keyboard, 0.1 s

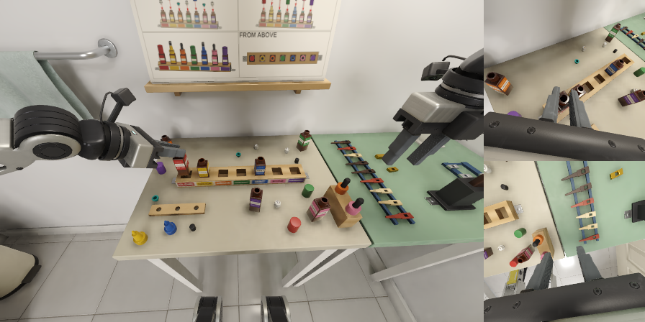R 318 220 229, 0 100 0, 100 0 0, 42. L -164 269 307, 51 65 56, 74 0 -67, 17. Base. Head 0 45. Camera 393, 0 71 71, 100 0 0

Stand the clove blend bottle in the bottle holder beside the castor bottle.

L> f3 x17
